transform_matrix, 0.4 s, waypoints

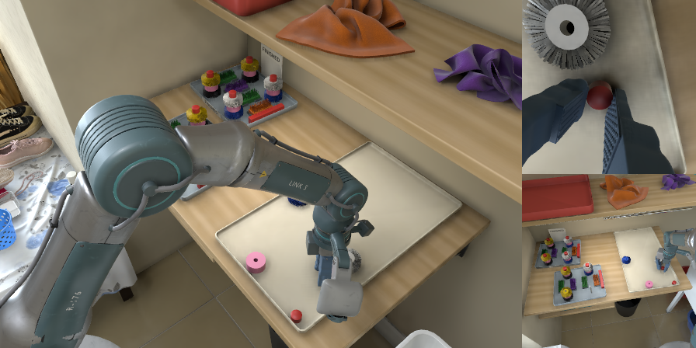R 557 -96 19, -3 -5 -100, -58 -81 6, 20. Base. Camera 155 -412 816, 43 57 -70, 79 -61 -1
matrix: 0.813 -0.581 -0.033 0.557 -0.582 -0.812 -0.046 -0.096 0.000 0.057 -0.998 0.019; gripper: 0.020
base: 0.000 0.000 0.000

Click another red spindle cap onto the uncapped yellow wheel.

matrix: 0.813 -0.581 -0.030 0.552 -0.582 -0.812 -0.046 -0.057 0.002 0.055 -0.998 0.085; gripper: 0.000
